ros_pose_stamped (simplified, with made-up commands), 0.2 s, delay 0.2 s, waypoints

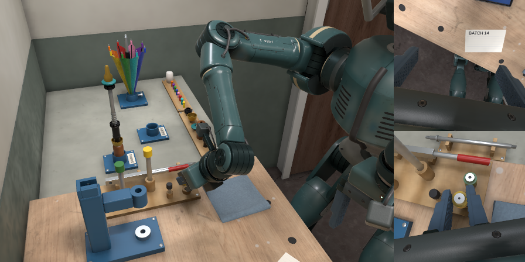R 490 -195 864, 10 -69 -71, -99 -14 0, 20. L 443 224 1030, 0 0 -100, 0 -100 0, 110. Base. Camera 824 343 1440, -46 -68 -57, -83 55 1
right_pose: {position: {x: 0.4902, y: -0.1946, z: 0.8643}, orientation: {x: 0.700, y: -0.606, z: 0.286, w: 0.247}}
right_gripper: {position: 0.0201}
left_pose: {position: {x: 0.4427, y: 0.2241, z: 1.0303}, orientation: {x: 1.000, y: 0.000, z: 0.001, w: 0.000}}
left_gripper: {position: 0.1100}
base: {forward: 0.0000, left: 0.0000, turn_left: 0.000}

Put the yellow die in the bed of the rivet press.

right_pose: {position: {x: 0.5529, y: -0.1471, z: 0.8719}, orientation: {x: 0.805, y: -0.459, z: 0.328, w: 0.184}}
right_gripper: {position: 0.0109}
left_pose: {position: {x: 0.4429, y: 0.2243, z: 1.0300}, orientation: {x: 1.000, y: 0.000, z: 0.000, w: 0.000}}
base: {forward: -0.0003, left: 0.0003, turn_left: 0.000}
